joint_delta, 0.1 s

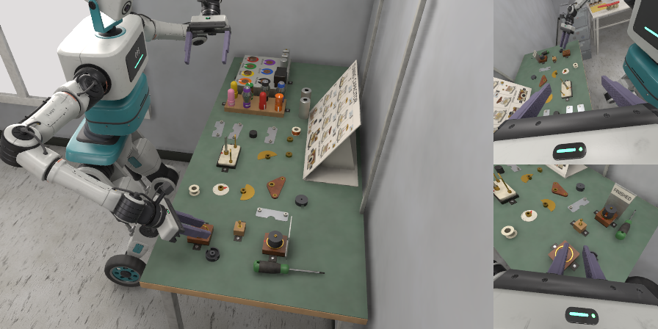R joints 41 103 -68 93 -32 39 -74, 442 -515 69, 60 38 -71, 53 -85 0, 36. L joints 59 41 -24 118 -70 89 -26, 373 62 305, -1 -81 -59, -99 9 -11, 128. Torso joints 314. Base. Camera 631 -1267 1014, -6 74 -67, 100 9 1

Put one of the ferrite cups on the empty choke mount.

R487496521498473503536500 B500500500
